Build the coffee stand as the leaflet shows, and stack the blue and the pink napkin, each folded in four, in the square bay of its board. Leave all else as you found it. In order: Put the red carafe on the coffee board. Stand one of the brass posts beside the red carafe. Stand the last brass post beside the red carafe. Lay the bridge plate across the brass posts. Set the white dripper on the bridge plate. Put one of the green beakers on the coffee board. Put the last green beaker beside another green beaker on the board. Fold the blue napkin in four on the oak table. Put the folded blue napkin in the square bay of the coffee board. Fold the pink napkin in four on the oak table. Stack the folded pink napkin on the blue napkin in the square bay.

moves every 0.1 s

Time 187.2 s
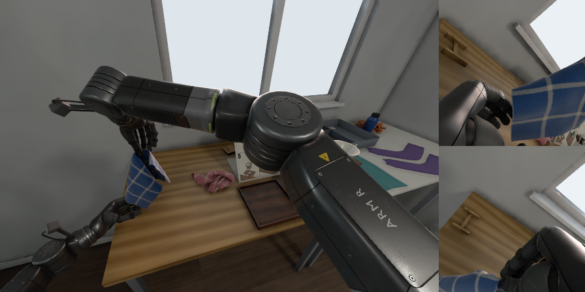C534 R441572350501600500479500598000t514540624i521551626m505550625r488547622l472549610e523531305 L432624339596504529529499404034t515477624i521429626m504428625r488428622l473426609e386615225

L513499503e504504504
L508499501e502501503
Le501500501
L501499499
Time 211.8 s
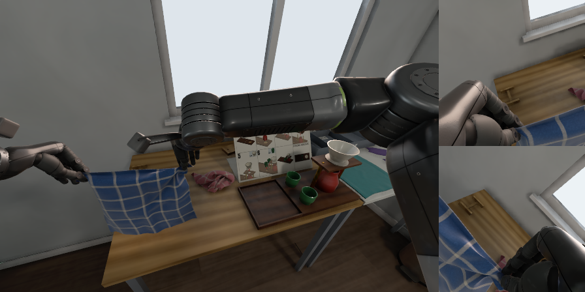C534 R476575337497599510452489587000t515542624i519554627m504551626r488543620l473549609e570521307 L421571321538590521529509405000t513456624i522451625m503451625r488453622l472451609e364559228

R506508482 L506506482
R504511489 L504511489
R503515495 L502514494499501499500
R501518501 L501518501
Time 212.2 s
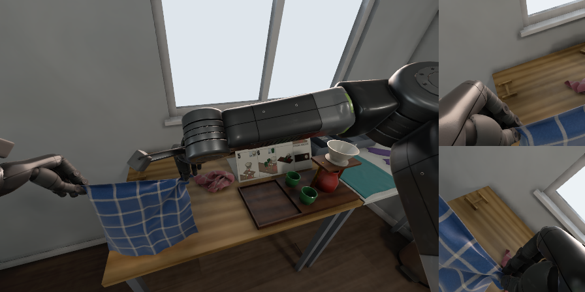C533 R478579331497599510452490587000t515542624i519554627m504551626r488543620l473549609e571522307 L423574314538591520529509405000t513456624i522451625m503451625r488453622l472451609e364559223

R499520507 L498519507
R497522515 L496522515
R495524521 L494523521
R494524524e489515508 L494524524
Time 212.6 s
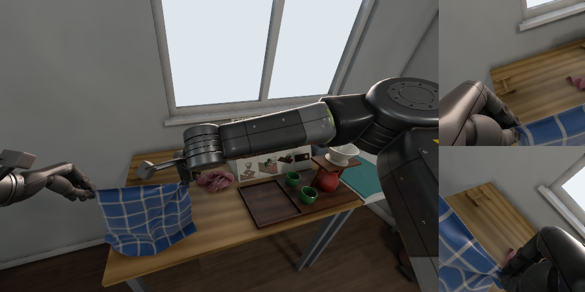C534 R477589336497599510452490587000t515542624i519554627m504551626r488543620l473549609e568527310 L421584320539590519529508405000t513456624i522450625m503451625r488453622l472451609e364561225

R494524525e488514507 L493524524
R494523525 L493523524e502505514
R494524525 L493523524
R494523525 L493522525
